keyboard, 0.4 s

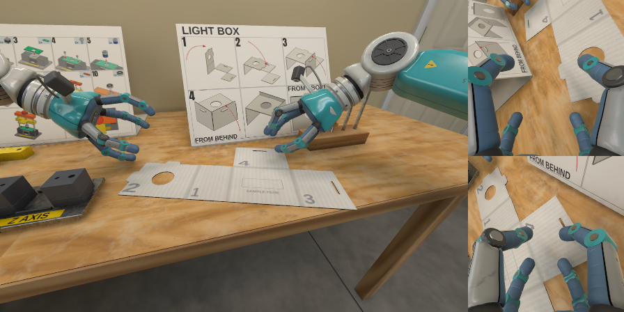R 93 169 342, -74 67 6, 68 73 10, 46, tips 0 -29 123, 29 0 123, 0 30 123, -29 0 123. L -190 150 321, 82 54 20, 23 1 -97, 95, tips 0 54 123, 54 0 123, 0 -54 123, -54 0 123. Base. Head 0 32. Camera 218, 0 53 85, 100 0 0

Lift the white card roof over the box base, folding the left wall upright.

R> a1 f8 w1 q1 x1 L> d3 f6 s3 q1
